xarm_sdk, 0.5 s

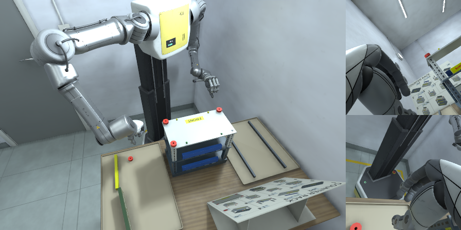R 296 -479 160, -2 -5 -100, -52 85 -3, 34, tips 14 26 134, 26 76 135, 7 76 135, -11 43 71. L 369 80 163, 74 -52 -42, -34 24 -91, 19, tips 12 -8 134, 22 -42 120, 5 -43 116, -11 -41 115. Base. Camera 825 -733 871, -50 50 -71, 72 70 -2
right.set_servo_cartesian([296.2, -479.0, 160.0, -178.3, -2.7, -148.9])
right.set_gripper_position(278)
right.move_thumb(14.5, 25.5, 133.9)
right.move_index(25.8, 75.5, 135.5)
right.move_middle(6.7, 75.9, 135.4)
right.move_ring(-10.7, 43.3, 71.3)
left.set_servo_cartesian([369.5, 80.2, 162.6, -114.8, 0.2, -124.9])
left.set_gripper_position(152)
left.move_thumb(11.6, -7.9, 133.6)
left.move_index(21.7, -41.9, 119.7)
left.move_middle(5.4, -43.4, 116.2)
left.move_ring(-11.0, -41.1, 115.2)
base.move(0.0, 0.0, 0.0)

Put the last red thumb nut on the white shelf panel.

right.set_servo_cartesian([281.0, -531.5, 61.7, -180.2, -0.3, -137.7])
right.set_gripper_position(277)
right.move_thumb(14.4, 25.7, 133.9)
right.move_index(25.8, 75.4, 135.5)
right.move_middle(7.1, 76.3, 135.2)
right.move_ring(-10.7, 43.3, 71.1)
left.set_servo_cartesian([369.6, 79.8, 162.7, -114.7, 0.2, -124.9])
left.move_thumb(11.3, -7.8, 133.5)
left.move_index(21.5, -41.6, 119.9)
left.move_middle(5.4, -43.3, 116.1)
left.move_ring(-11.0, -41.0, 115.2)
base.move(0.0, -0.1, 0.0)
